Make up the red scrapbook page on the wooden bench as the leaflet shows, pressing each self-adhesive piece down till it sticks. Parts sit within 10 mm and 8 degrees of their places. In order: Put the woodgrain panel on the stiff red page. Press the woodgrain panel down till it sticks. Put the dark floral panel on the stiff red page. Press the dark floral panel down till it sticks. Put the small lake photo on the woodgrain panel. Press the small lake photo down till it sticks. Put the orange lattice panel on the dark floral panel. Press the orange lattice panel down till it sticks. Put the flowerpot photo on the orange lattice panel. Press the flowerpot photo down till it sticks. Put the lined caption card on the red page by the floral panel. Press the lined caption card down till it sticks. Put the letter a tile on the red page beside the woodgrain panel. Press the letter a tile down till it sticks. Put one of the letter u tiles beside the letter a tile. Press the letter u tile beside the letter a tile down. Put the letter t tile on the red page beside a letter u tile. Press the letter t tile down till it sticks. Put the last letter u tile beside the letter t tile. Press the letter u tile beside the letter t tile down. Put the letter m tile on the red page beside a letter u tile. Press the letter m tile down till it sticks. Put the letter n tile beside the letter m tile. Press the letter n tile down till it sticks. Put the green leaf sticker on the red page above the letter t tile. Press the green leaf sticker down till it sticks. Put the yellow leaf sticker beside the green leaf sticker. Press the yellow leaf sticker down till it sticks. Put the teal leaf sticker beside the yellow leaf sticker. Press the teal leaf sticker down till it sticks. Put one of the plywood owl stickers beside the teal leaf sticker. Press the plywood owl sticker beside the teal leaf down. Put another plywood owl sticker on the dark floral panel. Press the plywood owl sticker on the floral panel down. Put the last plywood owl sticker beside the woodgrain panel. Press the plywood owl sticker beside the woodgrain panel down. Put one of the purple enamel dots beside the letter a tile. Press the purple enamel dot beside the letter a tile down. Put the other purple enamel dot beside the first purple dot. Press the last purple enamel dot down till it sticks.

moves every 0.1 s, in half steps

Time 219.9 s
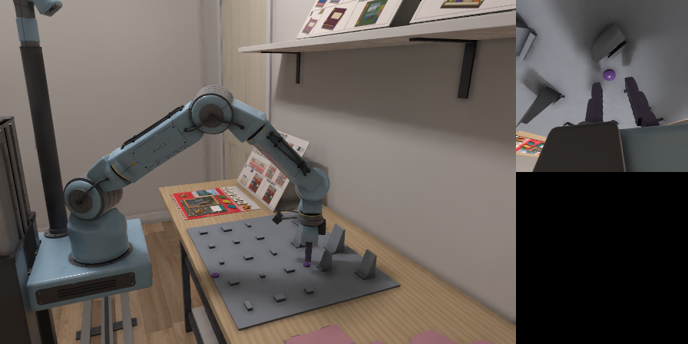C516 R538629483500600501487500401031e476526471

R498522504
R498526502
R500524502
R500516502500500500479
R500506498
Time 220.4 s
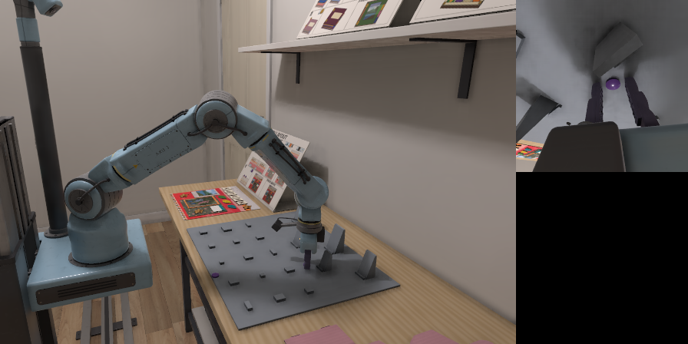C516 R538635484499600500486500401028e478529472

R498502496
R498500496
R500500496
hold
hold
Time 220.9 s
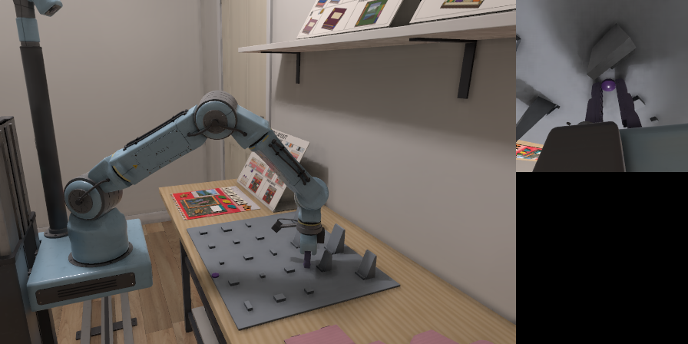C516 R538635483499600500486500401018e478529471

hold
R500490500
R498478502
R493462515
R487454535
R479456565500496500500
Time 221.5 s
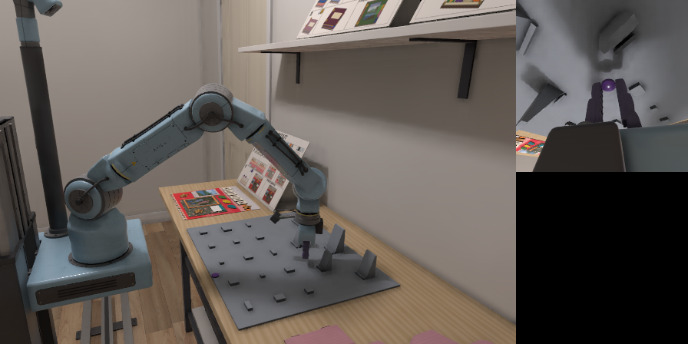C516 R536627486500600501486500401018e474524474

R469464590500494500500e478466544
R462474607498494500500e480470553
R459480615498494500500
R461486619500492500500
R461490619502492500500
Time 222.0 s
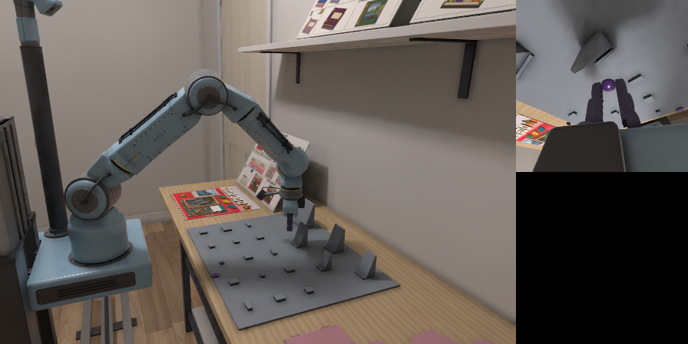C516 R526620515500600500492500400018e469517489

R459494619502492500500
R459498619500492500500
R458500621500492500500
R459502619500492500500
R459502619500490500500
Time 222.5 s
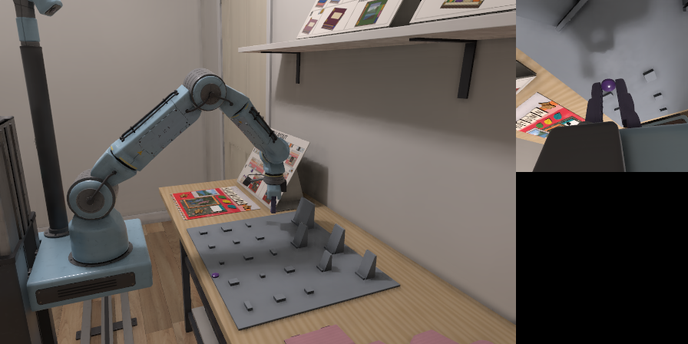C516 R514620548500600500500500400018e465517508

R459504619500490500500e491518565
R459508619500492500500e491524565
R461508619500492500500
R461510619500492500500
R461512617502492500500
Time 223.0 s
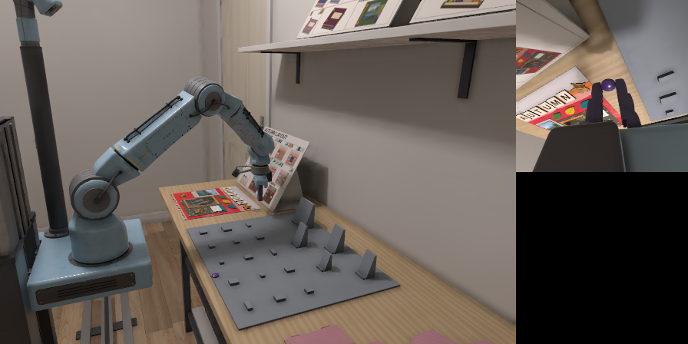C516 R503622580500600500508500400018e462524527

R459514615502494500500
R462516607500494498500
R469516592
R476516572500498500500
R484514547
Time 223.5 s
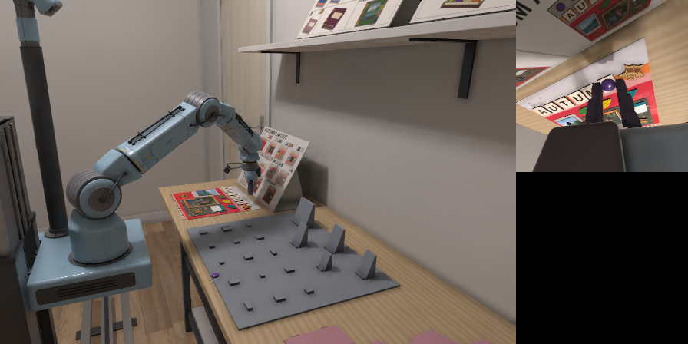C516 R493626607500600500513500401018e457535545

R490514527
R497508510
hold
R500500500
hold
B500501500
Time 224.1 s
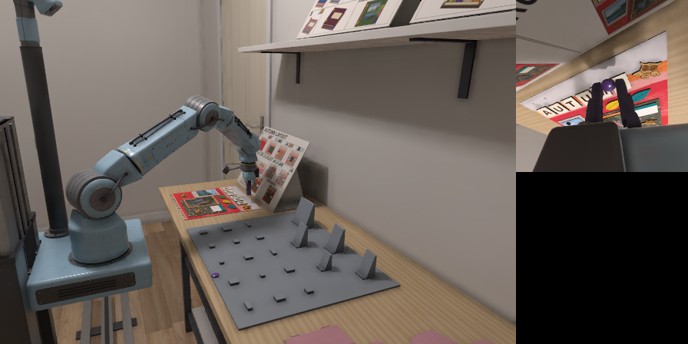C516 R492628610500600500513500401018e456538548

B500508500
B500520500
B500534500
B500546500
B500553501
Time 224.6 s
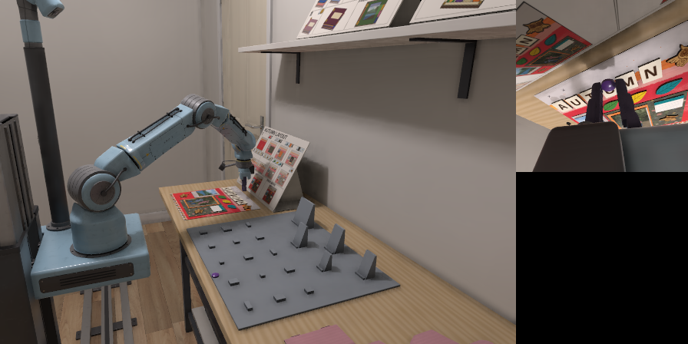C516 R486628625500600500513500401018e451538560

B500558501
B500557500
B500554500
B500547500
B500536500
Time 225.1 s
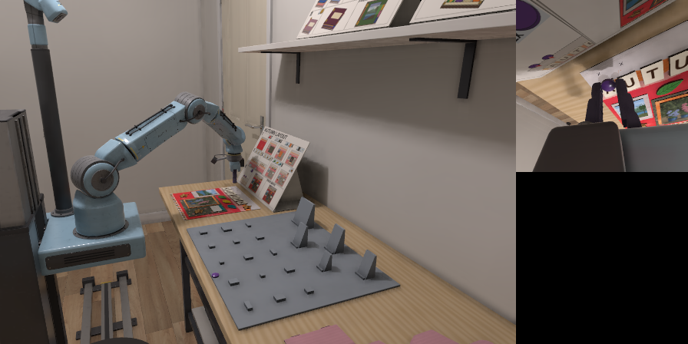C516 R475628653500600500513500401018e440538588

B500522500
B500509500
hold
hold
hold
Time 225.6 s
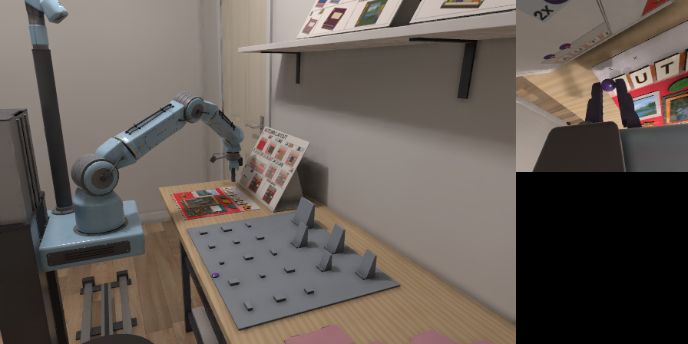C516 R473628656500600500513500401018e438538593

hold
hold
R502510496
R507520493
R509530491
R507534493500502500500
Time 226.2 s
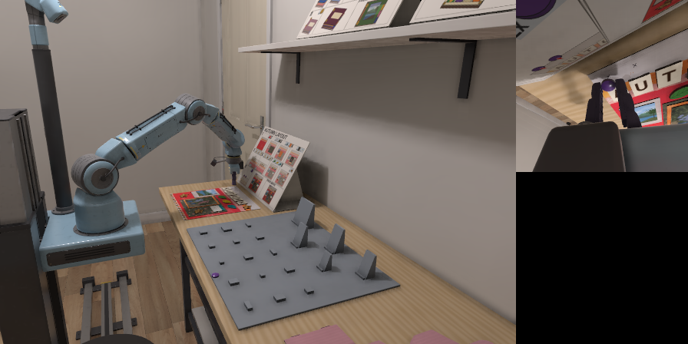C516 R475633654500600500513500401018e439539593

R504528496
R502518498500500500510
R500508500500500500507
hold
hold
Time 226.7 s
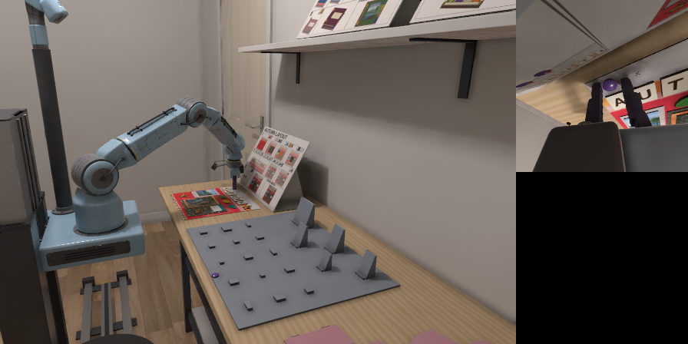C516 R475636654500600500512500401025e440542594

hold
hold
R500500502
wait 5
R500500498
hold
hold
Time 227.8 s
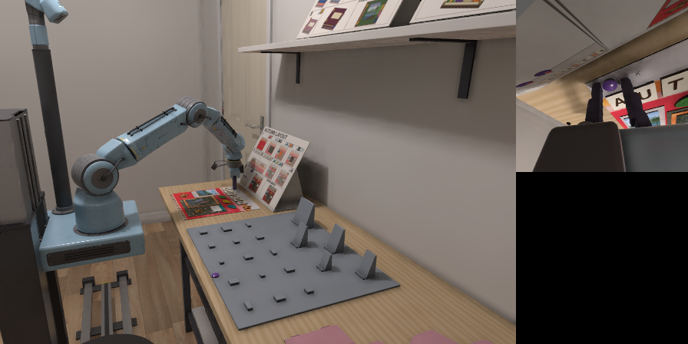C516 R475636654500600500512500401025e440542594

hold
R502492500
R502484500500500500475
R501484492
R501490484
R503500484
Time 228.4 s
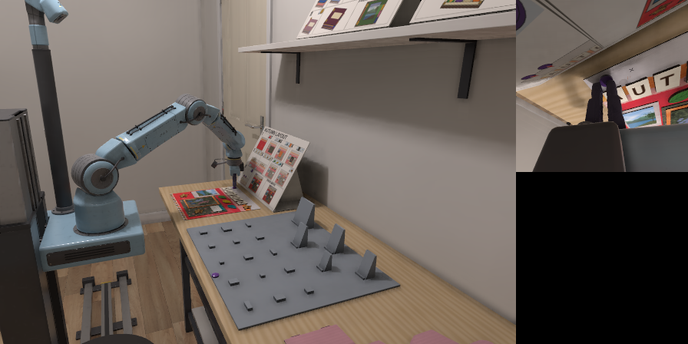C516 R475633652500600500512500401000e440539592

R501508492
R500512498
R500512500
hold
R500508500
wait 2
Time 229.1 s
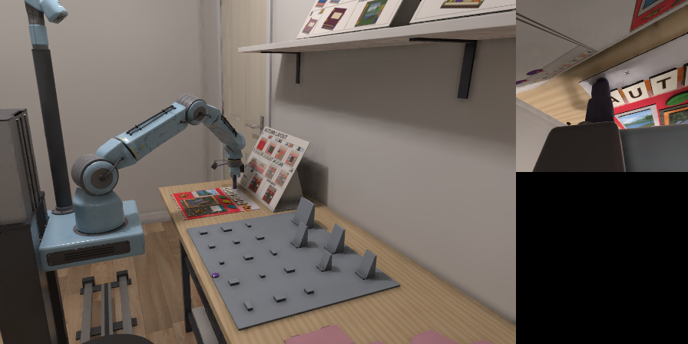C516 R475634651500600500512500401000e440540592

R500498500500500500510
R500486498
R499468490
R500456476
R500456450
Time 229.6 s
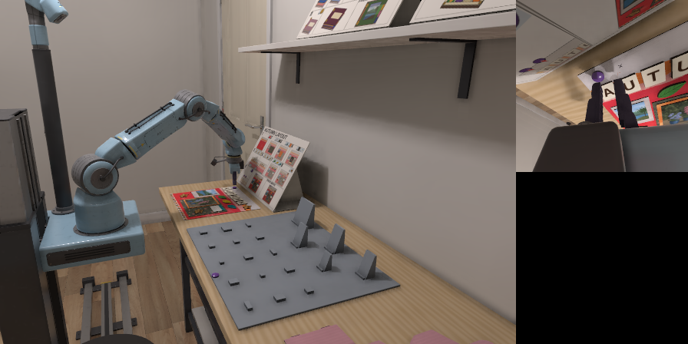C516 R475628649500600500512500401016e439534589

R500462422
R498470396
R497478383500500500503
R498484377e501442418
R498486379500500502505
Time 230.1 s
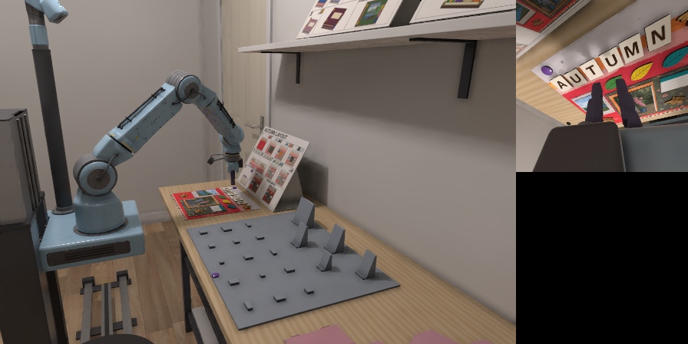C516 R475621621500600501512500401019e438517570

R500490380
R498492379498500500503
R498496377
R498498379
R498498377
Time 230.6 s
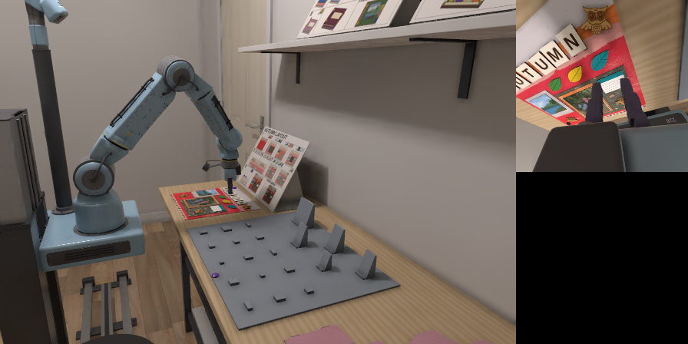C516 R475619588500600500512500401025e436506551

R498498377500500502505
R498500377
R500502380
R498504377e492488425
R498504377
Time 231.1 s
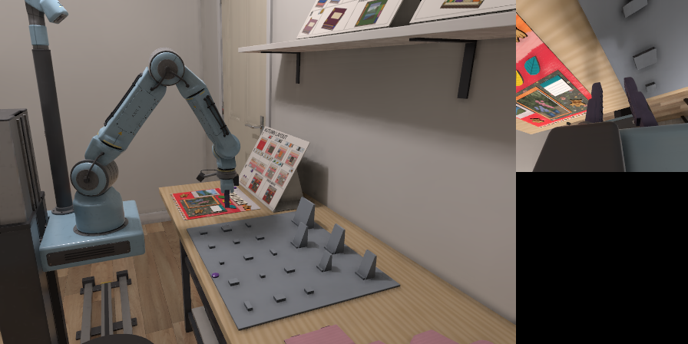C516 R475619554500600500512500401030e434501531

R498504379
R500506380
R498506379
R498506379
R498508377
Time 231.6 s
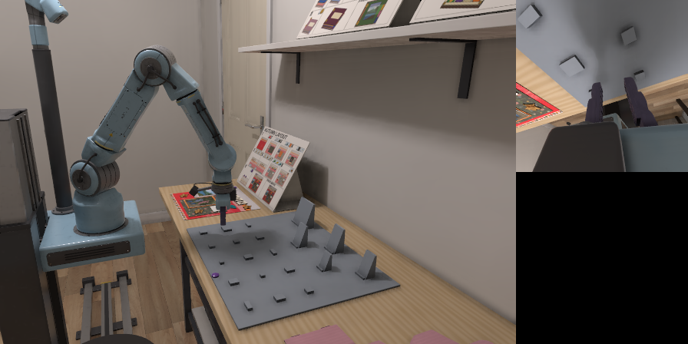C516 R475621521500600500512500401030e431501512

R500510378500498500500
R500510380
R498512379500500500500e486518421
R499512384
R499514390
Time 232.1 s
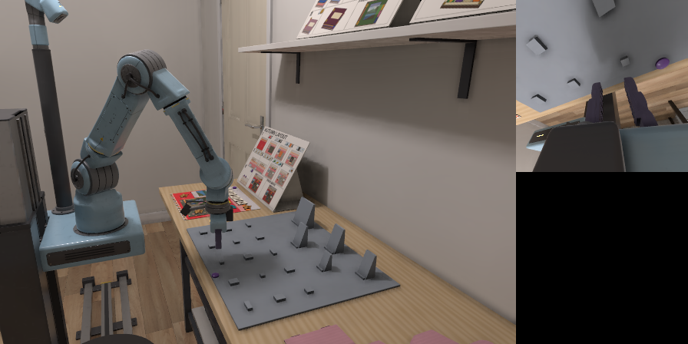C516 R475624488500600500513500401030e428505491

R499514410
R500514428
R500514452
R500510474
R499506490
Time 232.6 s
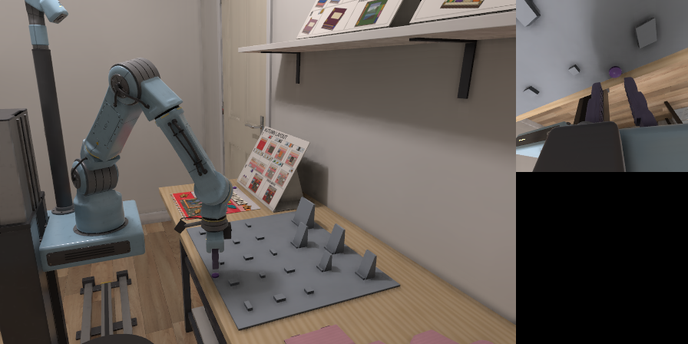C516 R474628471500600500513500401030e427510481

hold
hold
hold
hold
R500508498
R500516496
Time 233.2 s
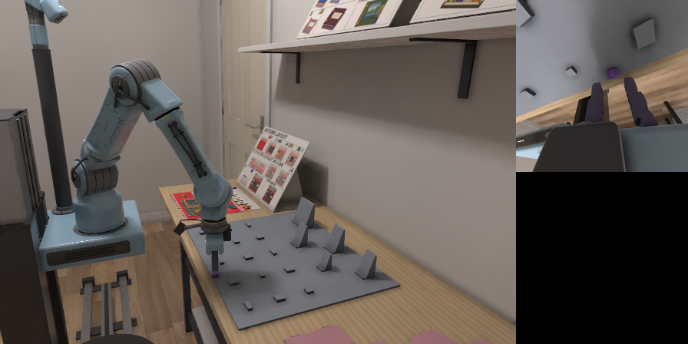C516 R474629470500600500513500401030e427511481

R502524496
R500528498
R500526498
R500516498500500500480
R500508498
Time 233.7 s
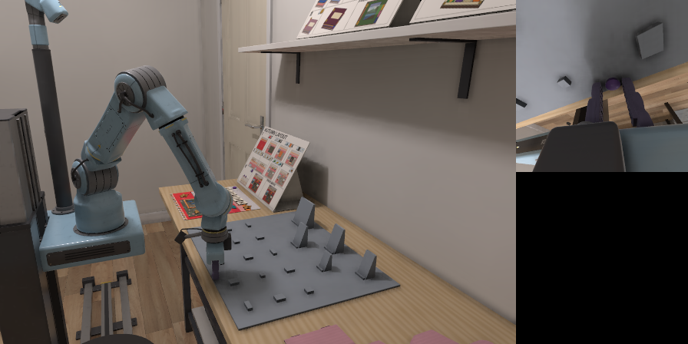C516 R475635469500600500513500401022e431515479

R500502496
R500500496
hold
hold
R500500498
hold
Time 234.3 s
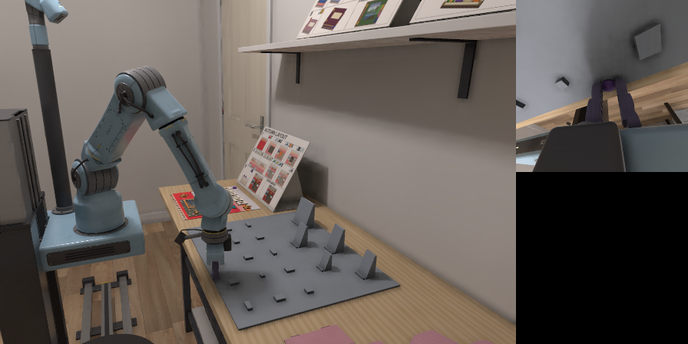C516 R475635469500600500513500401018e431515479

R500500500
hold
hold
R500490500
R500478502
R501464516
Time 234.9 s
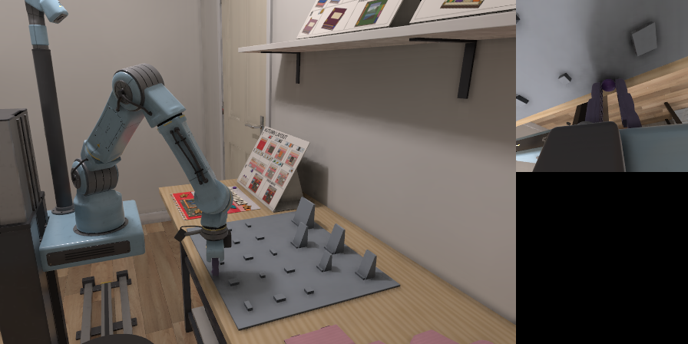C516 R475632469500600500513500401018e429514479

R501456536
R503456566
R503462594
R503472613
R504480621
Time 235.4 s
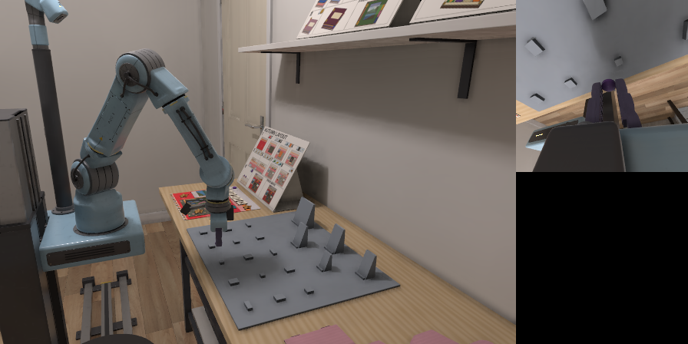C516 R475621492500600500513500401018e427504493

R504486623e509482565
R504490623e511486563
R504492623e513490567
R506494625e514494571
R504496625e517496570
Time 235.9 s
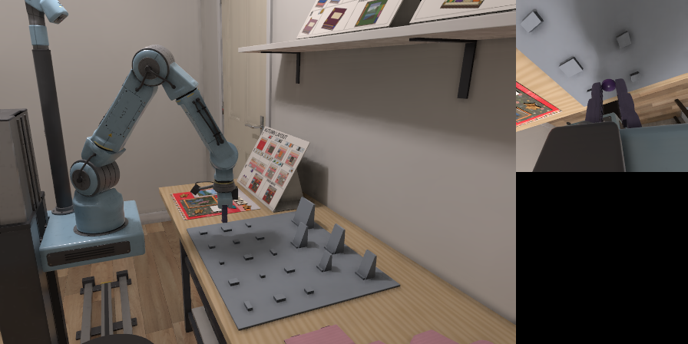C516 R476619527500600500513500401018e431501512

R504498623e517500570
R504500623e517504570
R504502625e517508570
R506502625e516512572
R506504625e516516574
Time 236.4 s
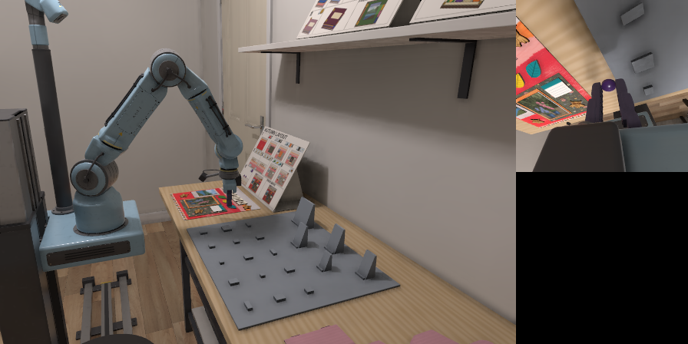C516 R477619561499600500513500401018e435502532

R504504625e514518571
R504504627500500498500e514522571
R504506625
R504508623
R506510625
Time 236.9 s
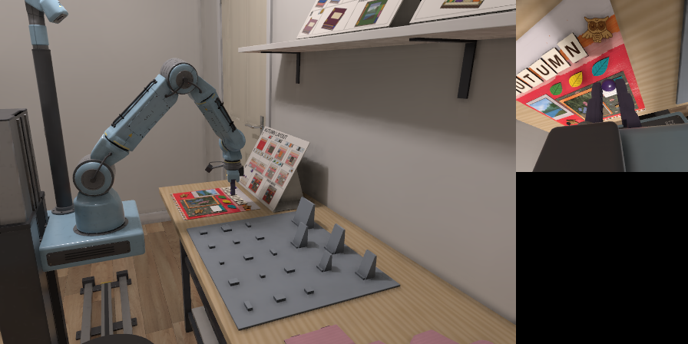C516 R478621595500600500512500401018e439509552

R506510625
R504510625
R504512623
R505514619
R505514613
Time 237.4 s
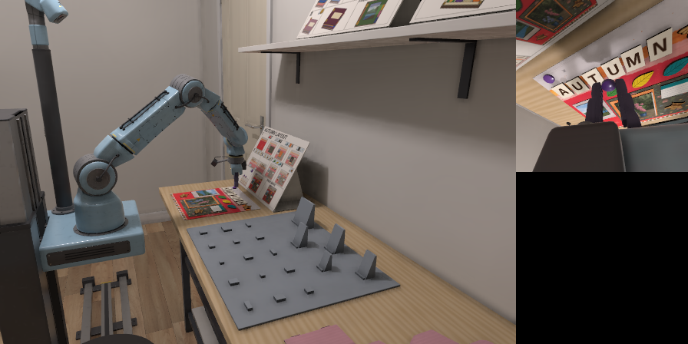C516 R479624628500600500513500401018e441522574

R502516596
R502516576
R502514548
R502512528
R501506512
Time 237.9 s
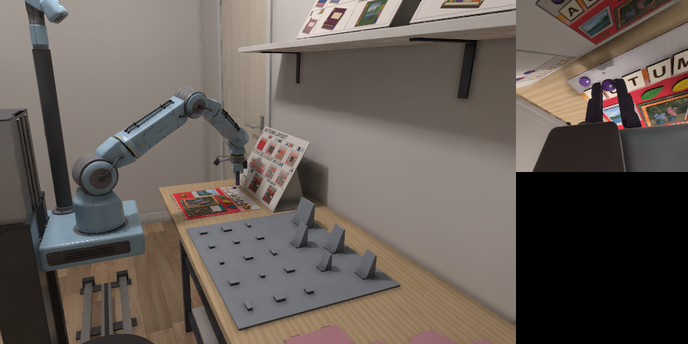C516 R479628644500600500513500401018e441533586

hold
hold
R500510504
R499520508e508516505
R499530510e509522507
